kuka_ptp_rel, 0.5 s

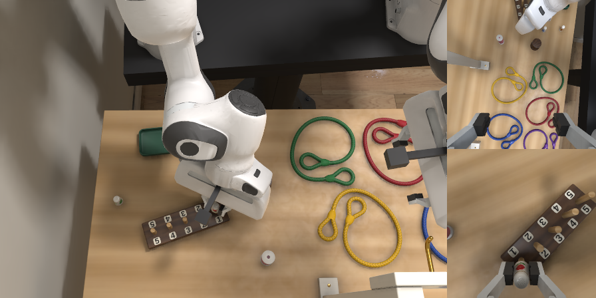R joints 0 19 8 135 -84 19 -64, 575 -266 838, 42 -24 -88, -50 -87 0, 19. L joints 86 22 -68 107 46 67 94, 597 47 1078, -5 -37 -93, -100 -5 7, 80. Camera 780 -267 1688, -37 3 -93, 8 100 0

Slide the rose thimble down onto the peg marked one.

R: PTP_REL {A1 0.48, A2 2.02, A3 -0.47, A4 -1.05, A5 -2.88, A6 -0.01, A7 2.94}
R: GRIP(8.8)
